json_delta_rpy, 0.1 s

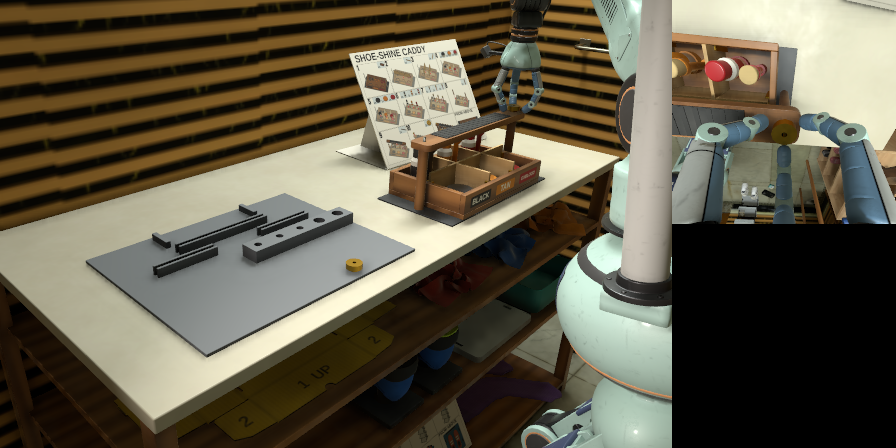R 440 -412 169, 0 0 -100, -41 -91 0, 41, tips 0 -29 146, 25 14 147, -24 14 146. Base. Camera -284 920 527, 64 -64 -43, -70 -71 2

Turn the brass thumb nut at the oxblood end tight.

{"arm": {"rotation": {"roll": 0.0, "pitch": 0.0, "yaw": 12.0}}}
